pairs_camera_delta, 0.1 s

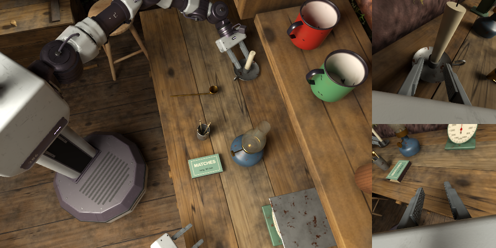R 30 342 883, 68 -30 67, 61 74 -28, 46. L 236 -240 1139, 52 81 25, -80 57 -20, 45. Camera 1016, -1 -35 -94

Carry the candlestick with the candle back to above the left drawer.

R: position x=+0 y=+0 z=+0 | L: position x=-19 y=-30 z=-11 rotation rx=+0.1 ry=+0.0 rz=+0.1
